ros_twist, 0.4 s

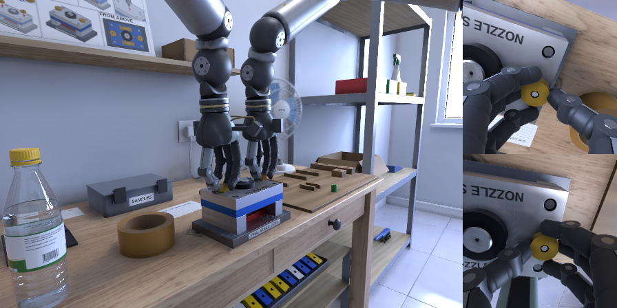R 509 -5 872, 1 -5 -100, 23 -97 6, 22, tips 0 -16 144, 23 9 144, 0 24 148, -23 8 144. L 513 125 872, 1 -7 -100, -22 97 -7, 22, tips 0 16 144, 23 -7 143, 0 -24 147, -23 -7 143. Base. Camera 116 492 1017, 69 -70 -15, -71 -70 -2

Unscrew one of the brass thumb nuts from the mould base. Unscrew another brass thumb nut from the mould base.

right_twist: {linear: {x: -0.003, y: -0.008, z: 0.004}, angular: {x: 0.10, y: -0.03, z: 1.76}}
right_gripper: {position: 0.009}
right_thumb: {thumb_x: 0.000, thumb_y: -0.025, thumb_z: 0.011}
right_index: {index_x: 0.000, index_y: 0.000, index_z: 0.000}
right_middle: {middle_x: 0.000, middle_y: 0.043, middle_z: 0.012}
right_ring: {ring_x: 0.000, ring_y: 0.000, ring_z: 0.000}
left_twist: {linear: {x: -0.006, y: -0.002, z: 0.001}, angular: {x: -0.13, y: 0.05, z: 1.78}}
left_gripper: {position: 0.009}
left_thumb: {thumb_x: 0.000, thumb_y: 0.035, thumb_z: 0.013}
left_index: {index_x: 0.000, index_y: 0.000, index_z: -0.003}
left_middle: {middle_x: 0.000, middle_y: -0.049, middle_z: 0.016}
left_ring: {ring_x: 0.000, ring_y: 0.000, ring_z: -0.002}
cmd_vel: {linear: {x: 0.000, y: 0.000}, angular: {z: 0.000}}
